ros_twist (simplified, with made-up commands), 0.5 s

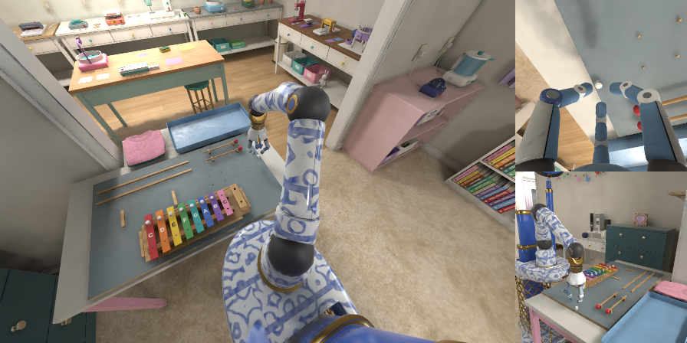R 553 -165 75, -1 1 -100, 77 64 0, 30, tips 0 -23 146, 20 12 147, -20 12 147. Base. Camera 6 117 720, 53 -27 -80, -46 -89 0

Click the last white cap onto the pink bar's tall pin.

twist: {linear: {x: 0.005, y: -0.009, z: -0.009}, angular: {x: 0.00, y: 0.00, z: 0.00}}
gripper: {position: 0.030}
thumb: {thumb_x: 0.000, thumb_y: 0.000, thumb_z: 0.000}
index: {index_x: 0.000, index_y: 0.000, index_z: 0.000}
middle: {middle_x: 0.000, middle_y: 0.000, middle_z: 0.000}
cmd_vel: {linear: {x: 0.000, y: 0.000}, angular: {z: 0.000}}
